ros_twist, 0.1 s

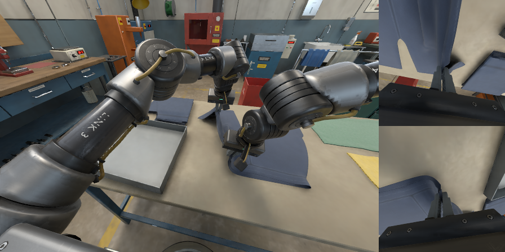R 454 -74 914, 30 15 -94, 1 99 16, 6. L 698 -14 947, 38 0 -93, 0 100 0, 5. Base. Head 12 40. Camera 133 17 1294, 75 16 -64, 21 -98 0

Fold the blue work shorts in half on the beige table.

right_twist: {linear: {x: 0.002, y: -0.054, z: 0.051}, angular: {x: 0.13, y: -0.12, z: 0.01}}
right_gripper: {position: 0.006}
left_twist: {linear: {x: 0.001, y: -0.067, z: 0.074}, angular: {x: 0.02, y: -0.06, z: 0.00}}
left_gripper: {position: 0.006}
cmd_vel: {linear: {x: 0.000, y: 0.000}, angular: {z: 0.00}}
head: {pan: 0.00, tilt: 0.00}
